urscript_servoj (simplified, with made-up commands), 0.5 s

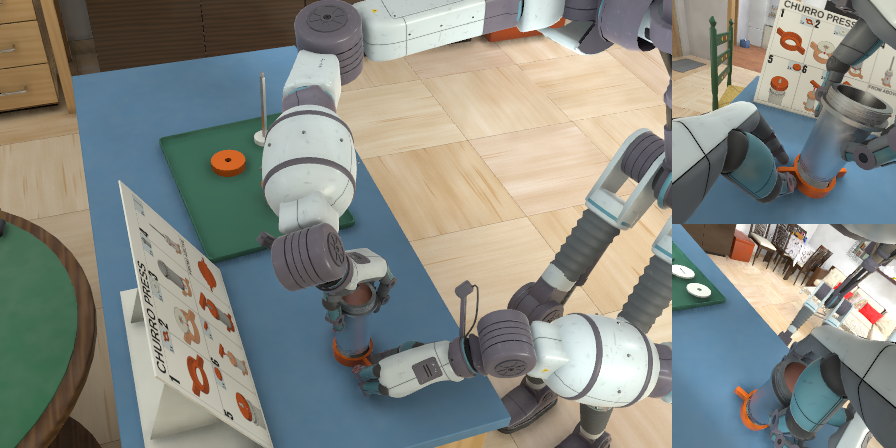R joints 107 26 -97 79 113 -104 -131, 669 -88 114, -2 0 -100, -99 -11 2, 51, tips 21 22 153, 34 94 154, 8 94 154. L joints 35 19 -26 109 31 -53 50, 672 -34 20, 3 -72 -70, -100 -5 0, 6, tips 21 -39 154, 24 -77 155, 8 -54 93. Torso joints 455. Base. Camera 1216 551 1065, -46 -58 -67, -80 60 3
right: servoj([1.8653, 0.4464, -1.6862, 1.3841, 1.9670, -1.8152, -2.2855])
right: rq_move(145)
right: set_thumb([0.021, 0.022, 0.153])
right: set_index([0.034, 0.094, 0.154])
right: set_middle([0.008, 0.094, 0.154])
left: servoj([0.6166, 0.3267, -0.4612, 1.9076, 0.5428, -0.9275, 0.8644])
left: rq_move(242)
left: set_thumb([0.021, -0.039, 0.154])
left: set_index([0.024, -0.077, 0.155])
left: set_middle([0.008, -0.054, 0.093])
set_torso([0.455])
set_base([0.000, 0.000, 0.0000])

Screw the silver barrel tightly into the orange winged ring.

right: servoj([1.8475, 0.4474, -1.6840, 1.3788, 1.9565, -1.8058, -2.2968])
right: rq_move(177)
right: set_thumb([0.023, 0.047, 0.148])
right: set_index([0.032, 0.080, 0.152])
right: set_middle([0.008, 0.081, 0.151])
left: set_thumb([0.022, -0.039, 0.154])
left: set_index([0.023, -0.078, 0.155])
set_base([0.000, 0.000, -0.0001])
